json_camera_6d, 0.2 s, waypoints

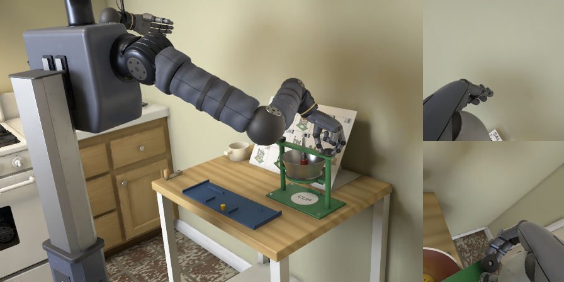R 363 28 1296, 8 94 32, 96 1 -29, 23, tips 15 27 125, 24 66 125, 6 63 126, -10 43 56, -22 42 51. L -159 -439 1554, 99 10 3, 1 17 -98, 96, tips 15 12 123, 21 -106 124, 4 -106 125, -13 -107 122, -28 -104 102. Base. Camera 693, -8 -94 -33
{"right": {"position": [0.363, 0.028, 1.296], "rotation": [0.280, -0.332, 0.901, 0.956, 0.014, -0.292], "gripper": 0.023, "thumb": [0.015, 0.027, 0.125], "index": [0.024, 0.066, 0.125], "middle": [0.006, 0.063, 0.126], "ring": [-0.010, 0.043, 0.056], "little": [-0.022, 0.042, 0.051]}, "left": {"position": [-0.159, -0.439, 1.554], "rotation": [0.102, -0.980, -0.171, 0.012, 0.173, -0.985], "gripper": 0.096, "thumb": [0.015, 0.012, 0.123], "index": [0.021, -0.106, 0.124], "middle": [0.004, -0.106, 0.125], "ring": [-0.013, -0.107, 0.122], "little": [-0.028, -0.104, 0.102]}, "base": [0.000, 0.000, 0.000]}

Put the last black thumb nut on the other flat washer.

{"right": {"position": [0.364, 0.028, 1.297], "rotation": [-0.177, -0.310, 0.934, 0.981, -0.133, 0.141], "gripper": 0.030, "thumb": [0.014, 0.024, 0.125], "index": [0.024, 0.070, 0.125], "middle": [0.006, 0.070, 0.126], "ring": [-0.010, 0.041, 0.058], "little": [-0.022, 0.042, 0.053]}, "left": {"position": [-0.158, -0.439, 1.554], "rotation": [0.103, -0.980, -0.171, 0.012, 0.173, -0.985], "gripper": 0.096, "thumb": [0.015, 0.012, 0.123], "index": [0.021, -0.106, 0.124], "middle": [0.004, -0.106, 0.125], "ring": [-0.013, -0.107, 0.122], "little": [-0.028, -0.104, 0.102]}, "base": [0.000, 0.000, 0.000]}
